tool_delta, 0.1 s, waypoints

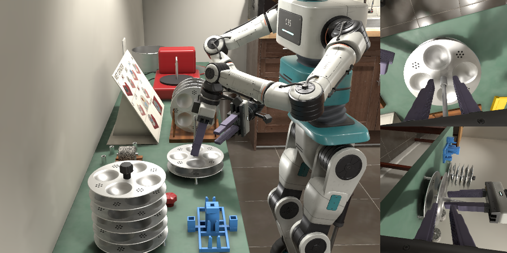R 87 615 1414, -59 17 -79, -10 -98 -14, 27. L 8 614 1319, -26 97 2, -8 0 -100, 42. Base. Camera 1495, -1 38 93, 100 2 0

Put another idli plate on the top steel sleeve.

R500500501499500500500 L500500499500500500500
